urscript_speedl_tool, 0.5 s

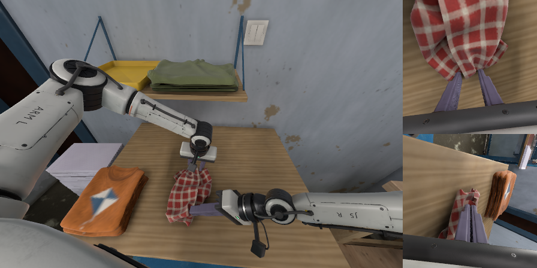R -22 484 178, -80 57 16, -57 -82 6, 2. L -26 510 373, -11 96 24, -99 -13 9, 37. Base. Head 20 40. Camera 1383, 0 64 77, 100 0 0

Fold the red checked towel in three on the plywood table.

speedl(in_tool([0.000, 0.000, 0.000, 0.00, 0.00, 0.00]), a=5) # right
rq_move(255) # right
speedl(in_tool([0.003, -0.001, 0.013, 0.00, 0.00, 0.00]), a=5) # left
rq_move(180) # left
set_base([0.000, 0.000, 0.000])
set_head([0.00, 0.00])
